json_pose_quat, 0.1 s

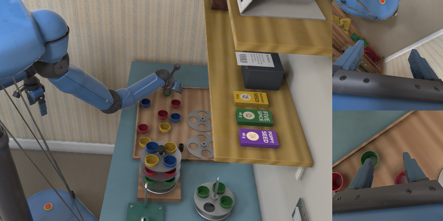R 753 -130 922, 62 23 -75, 34 -94 0, 62. L 181 207 906, 1 0 -100, 0 100 0, 94. Base. Camera -373 -1149 2085, 55 52 -65, 71 -70 5
{"right": {"position": [0.753, -0.130, 0.922], "rotation": [0.060, -0.920, -0.164, -0.350], "gripper": 0.062}, "left": {"position": [0.181, 0.207, 0.906], "rotation": [0.004, 0.001, 1.000, 0.000], "gripper": 0.094}, "base": [0.000, 0.000, 0.000]}

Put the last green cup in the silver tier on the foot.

{"right": {"position": [0.760, -0.089, 0.915], "rotation": [0.061, -0.919, -0.167, -0.352]}}
